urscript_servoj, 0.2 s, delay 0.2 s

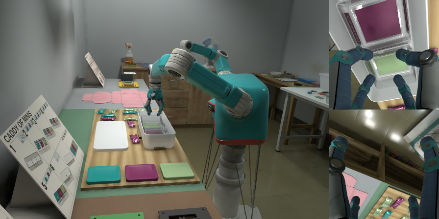R joints 98 110 -66 117 118 -104 -57, 333 -441 993, 1 0 -100, 0 100 0, 126, tips 0 -73 123, 72 0 123, 0 72 123, -72 0 123. L joints 124 50 -103 103 -60 72 114, 446 120 894, 0 0 -100, 69 72 -1, 50, tips 0 32 122, 31 0 122, 0 -31 122, -31 0 122. Torso joints 284. Base. Camera 251 1431 1323, 10 -95 -30, -99 -12 5
servoj([1.7184, 1.9219, -1.1570, 2.0387, 2.0512, -1.8143, -0.9921]) # right
rq_move(0) # right
set_thumb([0.000, -0.073, 0.123]) # right
set_index([0.072, 0.000, 0.123]) # right
set_middle([0.000, 0.072, 0.123]) # right
set_ring([-0.072, 0.000, 0.123]) # right
servoj([2.1570, 0.8722, -1.7950, 1.7963, -1.0548, 1.2499, 1.9884]) # left
rq_move(155) # left
set_thumb([0.000, 0.032, 0.122]) # left
set_index([0.031, 0.000, 0.122]) # left
set_middle([0.000, -0.031, 0.122]) # left
set_ring([-0.031, 0.000, 0.122]) # left
set_torso([0.284])
set_base([0.000, 0.000, 0.0000])

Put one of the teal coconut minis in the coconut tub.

servoj([1.7176, 1.9224, -1.1576, 2.0380, 2.0512, -1.8134, -0.9936]) # right
servoj([2.0818, 0.5964, -1.6337, 1.5025, -1.0895, 1.3652, 1.3253]) # left
rq_move(137) # left
set_thumb([0.000, 0.036, 0.123]) # left
set_index([0.036, 0.000, 0.123]) # left
set_middle([0.000, -0.036, 0.123]) # left
set_ring([-0.036, 0.000, 0.123]) # left
set_base([0.000, 0.000, -0.0002])
